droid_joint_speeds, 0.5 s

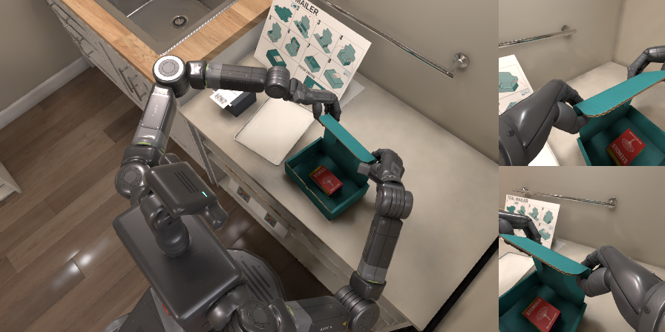R joints 53 22 -22 99 52 -76 34, 587 -84 972, 4 58 -82, 97 17 18, 3, tips 14 41 122, 19 60 125, 4 56 123, -12 54 122, -27 56 109. L joints 103 43 -100 91 96 -30 41, 604 81 968, -3 -57 -82, -96 24 -14, 3, tips 14 -31 123, 19 -51 123, 5 -48 125, -12 -45 121, -28 -49 109. Torso joints 227. Base. Camera 65 -318 1979, 22 40 -89, 78 -63 -9

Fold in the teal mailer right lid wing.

[0.06, 0.06, 0.04, -0.16, 0.30, -0.03, -0.37, 0.61, 0.002, -0.047, 0.004, 0.003, 0.037, -0.001, 0.000, 0.035, 0.004, 0.000, 0.039, 0.000, -0.003, 0.036, 0.000, -0.21, 0.03, 0.33, -0.20, 0.52, -0.27, -0.92, 0.59, 0.002, 0.034, 0.001, 0.001, -0.049, 0.004, 0.000, -0.049, 0.001, 0.000, -0.041, 0.001, -0.002, -0.044, -0.001, 0.001, 0.000, 0.000, 0.000]
